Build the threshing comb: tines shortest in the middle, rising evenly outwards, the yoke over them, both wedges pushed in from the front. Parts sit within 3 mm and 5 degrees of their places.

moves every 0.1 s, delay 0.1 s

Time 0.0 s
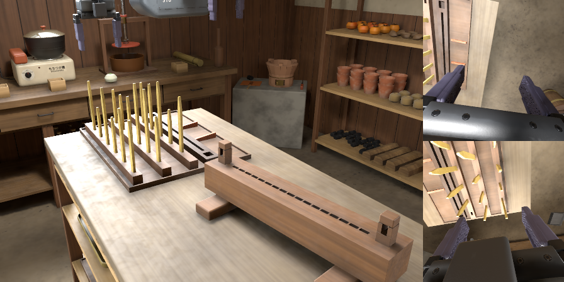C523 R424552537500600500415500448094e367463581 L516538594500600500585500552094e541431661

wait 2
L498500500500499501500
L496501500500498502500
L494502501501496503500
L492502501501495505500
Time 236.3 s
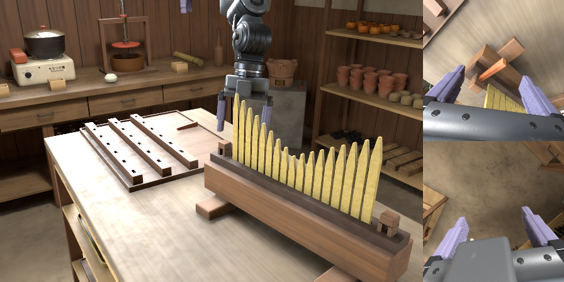C523 R468552817500600500524500597094e539463826 L521590467491597477598505482094e535484551

L497497498501482501500
L497497498501482501500
L497497499501482501500e502510498
L497498499501481501500e504514498
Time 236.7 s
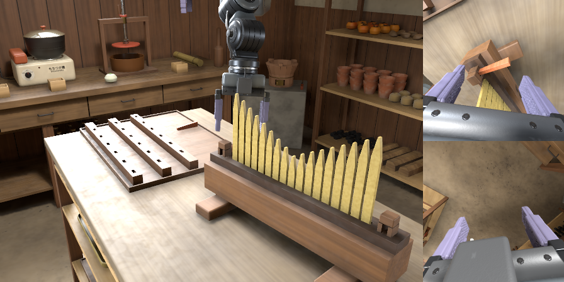C523 R468552817500600500524500597094e540463826 L519588466495597477600506507094e535487551

L497499498500481501500e503515498
L497499498500482501500e502516498
L497500499500482501500e501517498
L497502499500482501500e496518497
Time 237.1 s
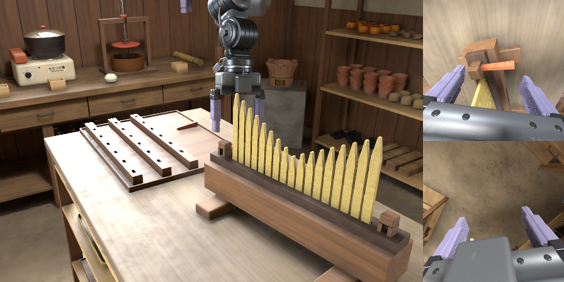C523 R469552817500600500524500597094e540463826 L518588465501597477592509539094e536494550

L497503499500482501500e495518497
L497505499500482502500e494520498
Re501502499 L497507499500483501500e491518498
L498505499500490500500
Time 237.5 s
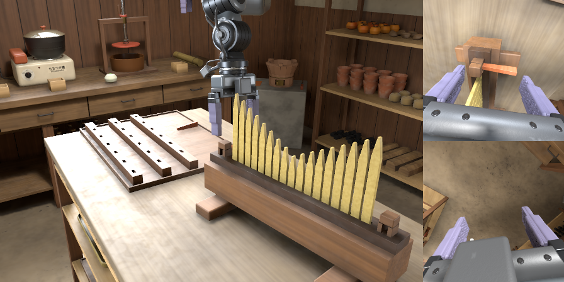C523 R468552817500600500524500597094e539463826 L517589465504597477579510560094e533502549

hold
hold
hold
hold
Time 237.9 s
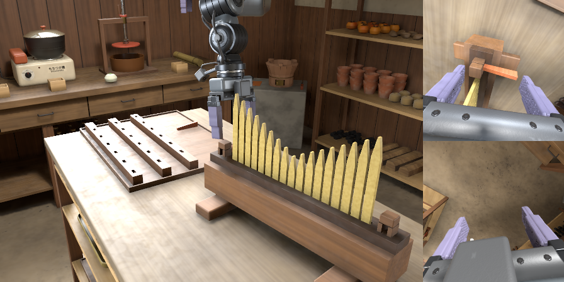C523 R468552817500600500524500597094e540463826 L517590465506597478576510564094e532502548

L500508500
L500515500e498515501
L499514500500500501500
L499510500
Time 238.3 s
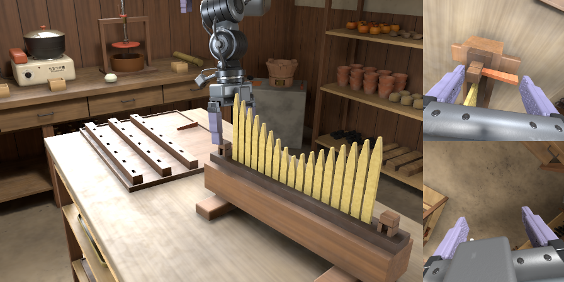C523 R468552817500600500524500597094e539463826 L516596464505597478576511564094e531507548

L499507499
L499505500
hold
hold
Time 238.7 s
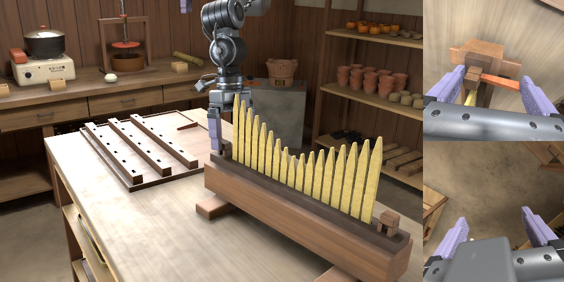C523 R468552817500600500524500597094e539463826 L516597464505597478576511564094e531508548

L500500500500500500493
L500500500
hold
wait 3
L500500500500500500488
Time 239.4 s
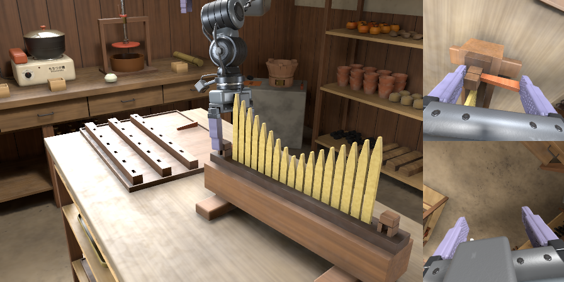C523 R468552817500600500524500597094e539463826 L516597464505597478576511564090e530508548

L499500499
L499500498500500500486
L497500497
L498500498500499500486
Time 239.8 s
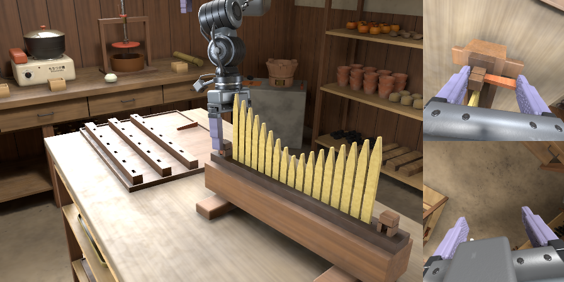C523 R468552817500600500524500597094e539463826 L515597464505597478576510564073e527508548

L497500497
L498500497499500500486
L497500496
L498500497
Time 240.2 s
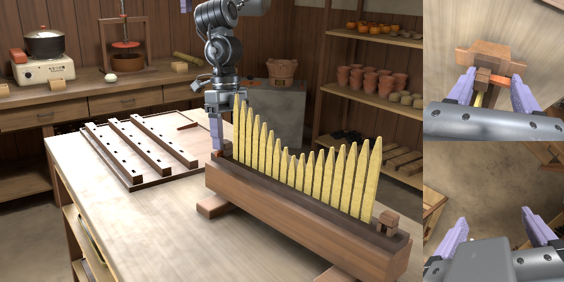C523 R468552817500600500524500597094e539463826 L513597462506597478577510564055e524509547

L498500497500499501500
hold
hold
hold
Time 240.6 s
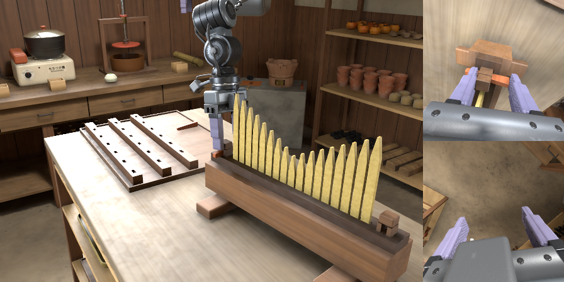C523 R469552817500600500524500597094e539463826 L513597462506597478576510564054e522509547

hold
hold
hold
hold
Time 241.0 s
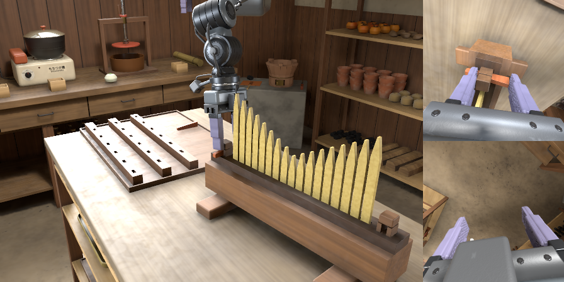C523 R469552817500600500524500597094e539463826 L513597462506597478576510564054e522509547

hold
hold
hold
hold
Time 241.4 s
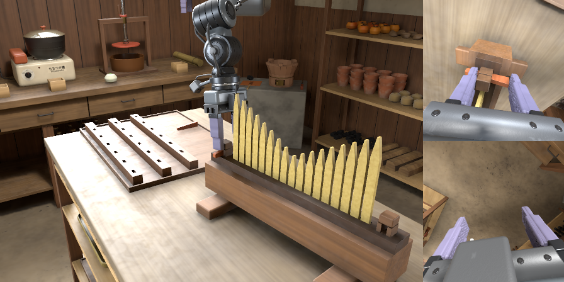C523 R469552817500600500524500597094e539463826 L513597462506597478576510564054e522509547

hold
hold
hold
hold
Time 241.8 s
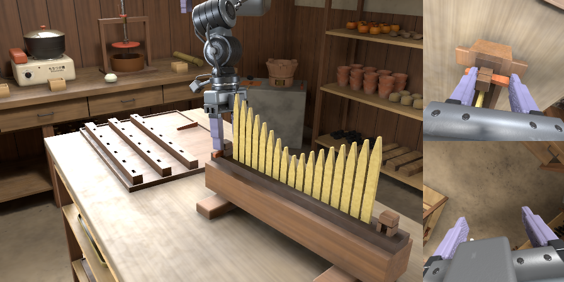C523 R469552817500600500524500597094e539463826 L513597462506597478576510564054e522509547

hold
L499500499499500501512
L500499500
L500492500
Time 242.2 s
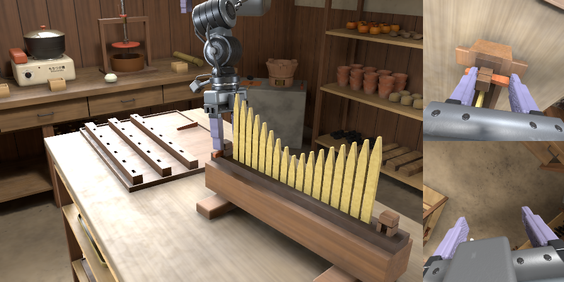C523 R468552817500600500524500597094e540463826 L513597462506597478576510564054e524509547

L500485501500500500476
L499482504500502500500
L497484510500505501500
L495492521501510501500
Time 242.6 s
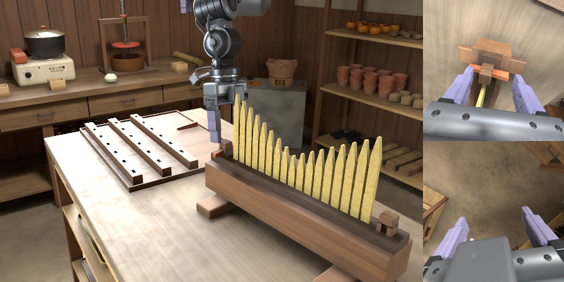C523 R468552817500600500524500597094e539463826 L513591464505597478578510562063e530504548

L492500531502515500500
L491504538503517500500
L490506540503518501500
L490507539503518501500
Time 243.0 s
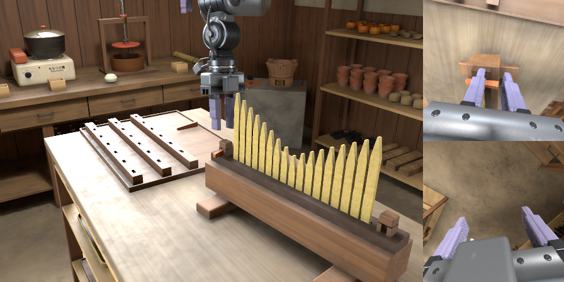C523 R468552817500600500524500597094e539463826 L509590480499598480591509540030e547502553

L490507539503518500500
L490507539503518499500e519503509
L490507540503518499500e519501509
L491507540503517500500e516498508
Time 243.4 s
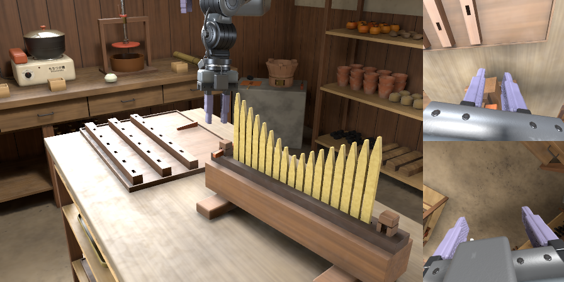C523 R469552817500600500524500597094e540463826 L505593495496599484598507517030e557502557

Re500500501 L492506539503517499500e513498507
L490507539503518499500
L491507539503518499500
L491505539502518499500
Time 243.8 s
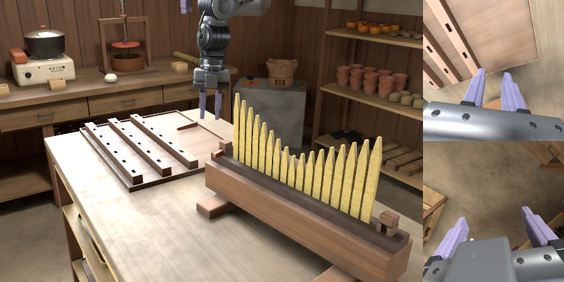C523 R469552817500600500524500597094e540463826 L501596513493599489599506490030e561501560

L492506539502518499500
L492506538502518498500
L492506538502517498500e499501500
L491506539502517498500e501503500
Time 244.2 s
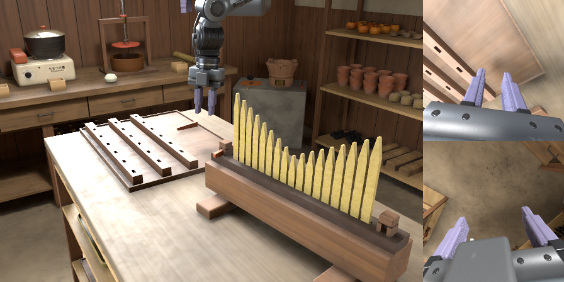C523 R468552817500600500524500597094e539463826 L497598530494600494593504463030e563500561

L492506539502518498500e497500498
L492506538502518498500e493499496
L491506538502517498500e493500495
L492506539501517498500
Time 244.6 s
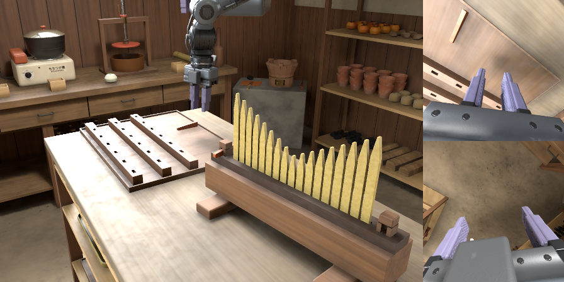C523 R468552817500600500524500597094e539463826 L493601547495600498580502440030e561500560

L492506539501518498500
L492507538501518498500
L492508536501517498500e481505490
L495512527501512498500e482507491
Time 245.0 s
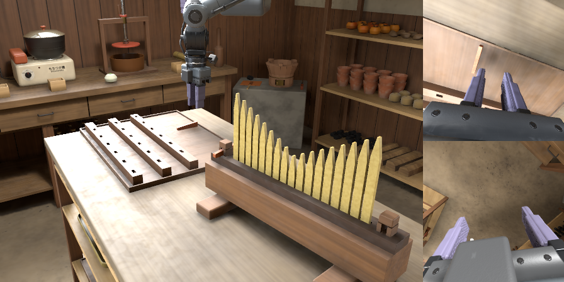C523 R468552817500600500524500597094e540463826 L489604564498600500560501420030e553501556

L497515516500507499500e486507493
L498511507500503500500e492505495
L499505502500501500500e497503498
hold
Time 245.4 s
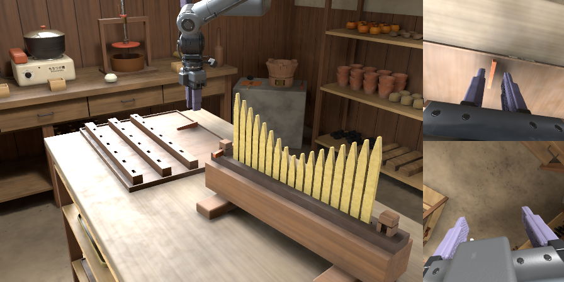C523 R468552817500600500524500597094e540464826 L488609571500600500552500415030e549503554

hold
hold
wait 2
L500509500500499500494
L500519500
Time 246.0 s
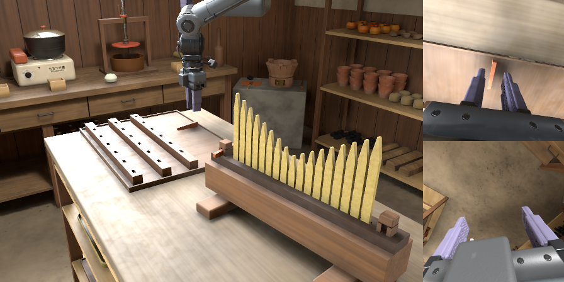C523 R468552817500600500524500597094e540464826 L488610571500600500552500415030e549503554

L500526500
L500529500e489511496
L500524500500500500492e492511497
L500516500e495507498
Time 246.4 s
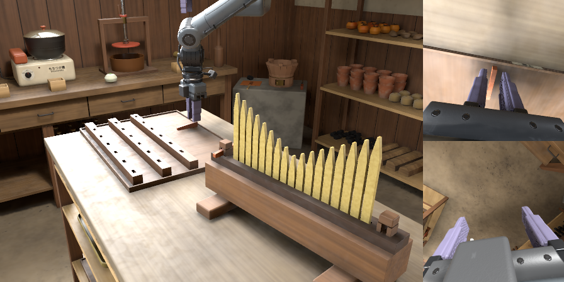C523 R468552817500600500524500597094e539463826 L488621571500600500553500415017e544508552

L500508500
hold
hold
L500499500500500500484
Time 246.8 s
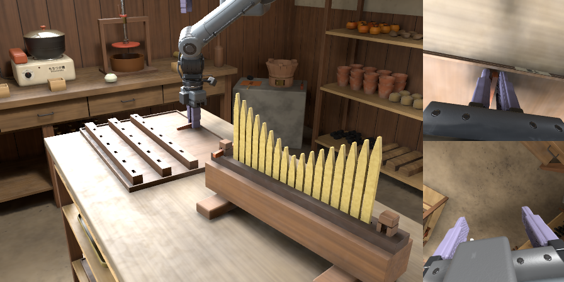C523 R468552817500600500524500597094e539463826 L488625571500600500553500415016e543509552

L500500500
hold
hold
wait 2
L500489500
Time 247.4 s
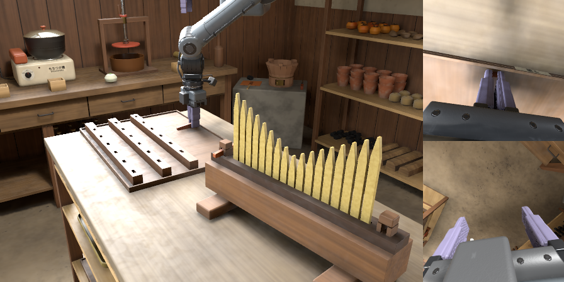C523 R468552817500600500524500597094e539463826 L488625571500600500553500415008e543509552

L500476500
L500464499e516488505
L499458496
L495465486500502500500
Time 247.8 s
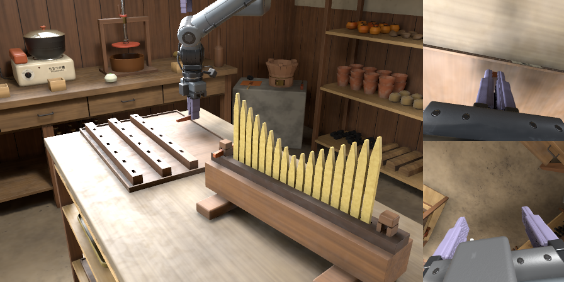C523 R468552817500600500524500597094e540464826 L487612570499600500553500415008e549503554

L489476476500504500500
L487484470500505499500e495497498
L487489470500504499500
L492494481500502500500
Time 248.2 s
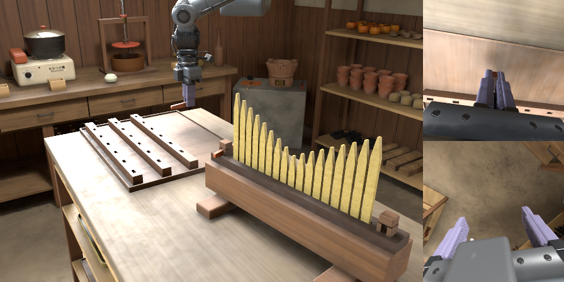C523 R468552817500600500524500597094e540463826 L483602559500600500548500412008e548500553

hold
L500501500
hold
B500501501
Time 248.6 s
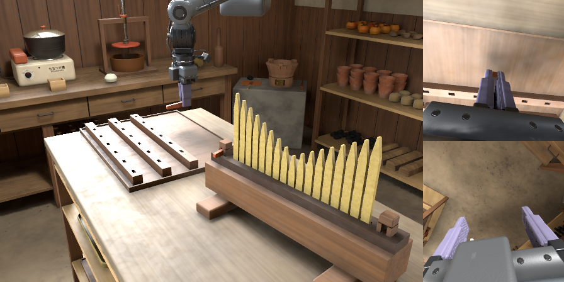C523 R468552817500600500524500597094e540463826 L482601556500600500547500412008e547500553

B500508507
B500520519
B500534533
B500546544
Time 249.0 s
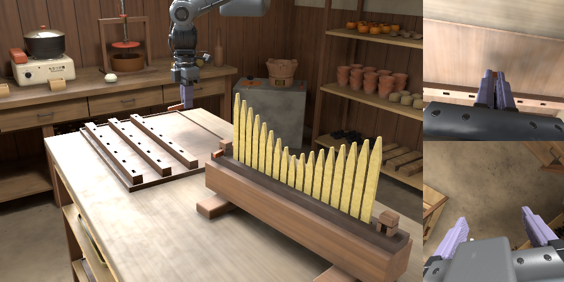C523 R462552809500600500520500598094e530463818 L486602549500600500550500414008e553500546

B500554551
B499558555
B499558555
B499555552
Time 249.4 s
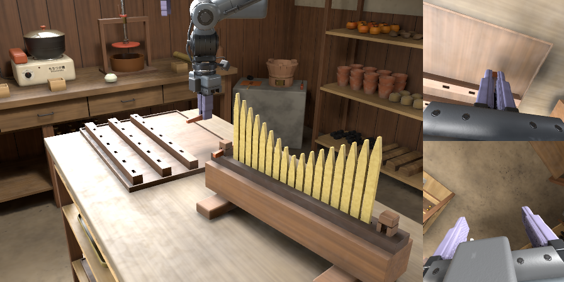C523 R437552765500600500502500600094e504463790 L507601514500600500565500424008e572500525

B499548545
B499537536
B500523523
B500510510
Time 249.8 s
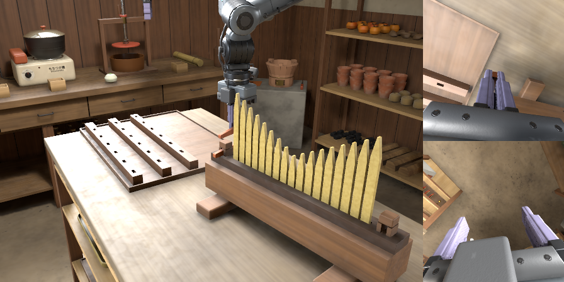C523 R426552737500600500491500600094e489463768 L523601495500600500573500432008e587500513

B503507509
B507516522
B512531539
B515543553
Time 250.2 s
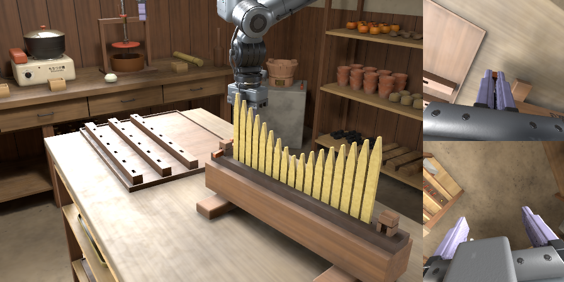C523 R417552721500600500483500599094e479463757 L532602487500600500578500437008e593500509

B517550562
B518553565
B517551563
B515545556
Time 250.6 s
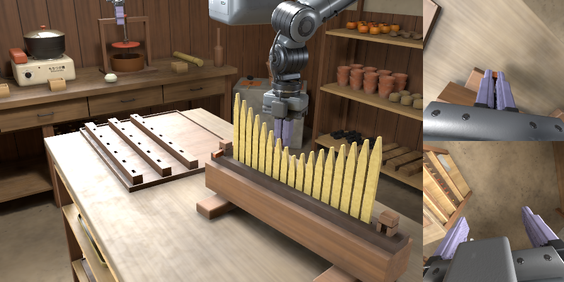C523 R399552673500600500464500593094e452463720 L557601465500600500589500454008e613500500

B512535545
B508523530
B504510513
hold
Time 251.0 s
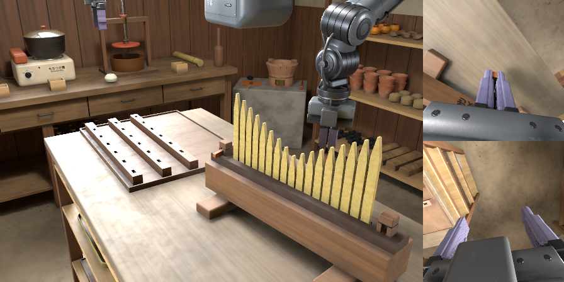C523 R393552647500600500455500590094e442463700 L571601456500600500593500463008e624500497

hold
hold
hold
hold
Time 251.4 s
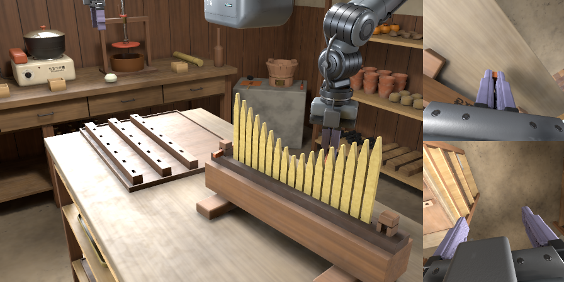C523 R393552649500600500456500590094e442463701 L571601457500600500593500462008e623500497

L503498489500502500500
L507497475500504500500
L511495464500505500500
L513494457500506500500e490500484
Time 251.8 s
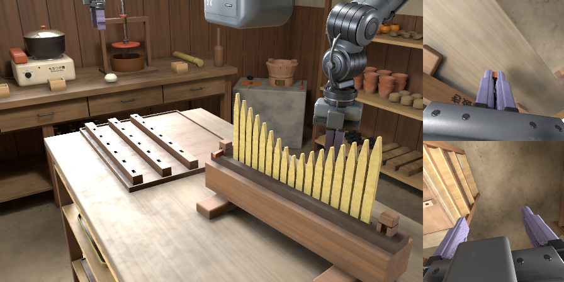C523 R393552648500600500456500590094e442463701 L574600447500600500591500458008e621499493

L514494454499507500500e489500483
L514494454499507500500
L515494454500507499500e480490475
L515494453500508499500
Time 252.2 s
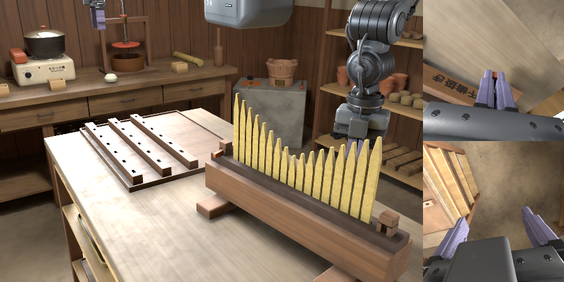C523 R393552648500600500456500590094e442464701 L580598430500600500586501449008e615497484

L514493453499508500500
L514494454499507500500
L513495457499506500500
L511497462499506499500
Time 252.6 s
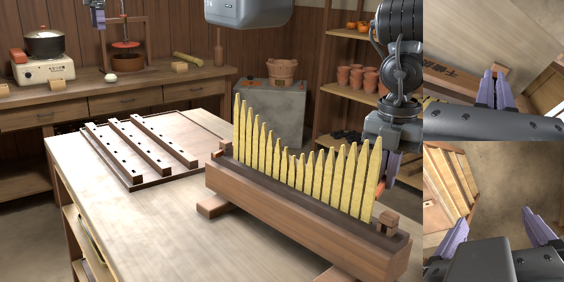C523 R393552648500600500456500590094e442464701 L586595409499600500580501440008e604498473

L508505473500504499500
L505511485500502500500
L503509494
hold
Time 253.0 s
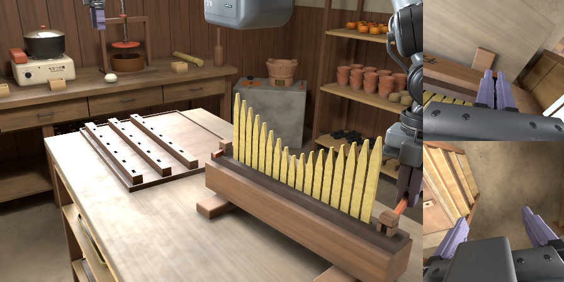C523 R393552648500600500456500590094e442464701 L589598399500600500576500435008e597500467

L500501500
hold
hold
hold
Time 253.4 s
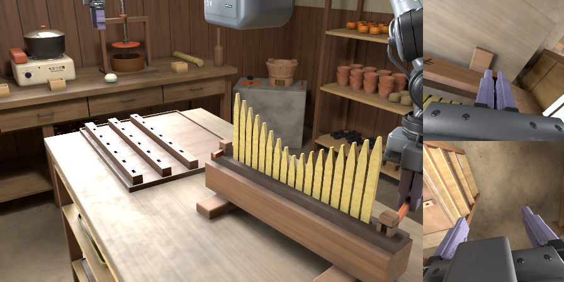C523 R393552648500600500456500590094e442464701 L589598399500600500576500435008e597500467

hold
L497501498
L494502496
L494502496
L496501498
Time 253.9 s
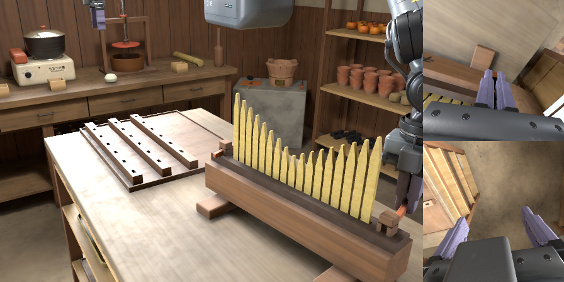C523 R393552648500600500456500590094e442464701 L588599397500600500576500435008e595501466

L496500501
L496500502
L499500500
L501500497
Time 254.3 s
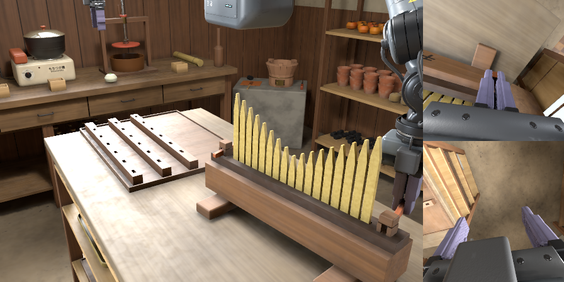C523 R393552648500600500456500590094e442464701 L587599397500600500576500436008e595501466

L501500497
L499500498
L498500500
L497500502500501500500
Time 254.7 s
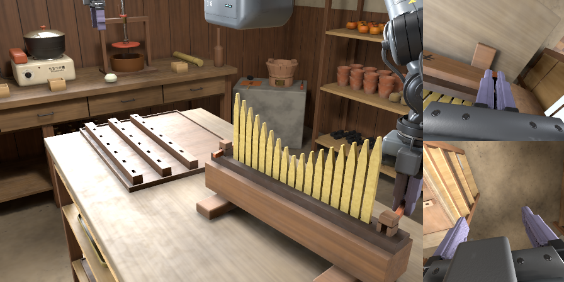C523 R393552648500600500456500590094e442464701 L587599397500600500576500435008e595501465

L499500499500506500500
L501500495500511500500
L501499493501512499500
L500498492503510497500
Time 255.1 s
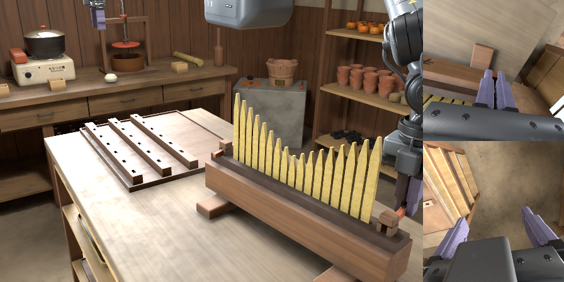C523 R393552648500600500456500590094e442464701 L588599396501600501568500427008e592502464

L499496493505506494500
L497495495506502492500
L496498496502500496500
L496502497498500503500
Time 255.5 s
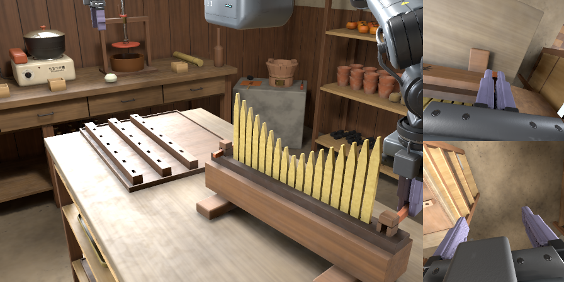C523 R393552648500600500456500590094e442464701 L587597394509599507564500423008e582506458

L498505498495500507500
L497505498493500508500
L497503499
hold
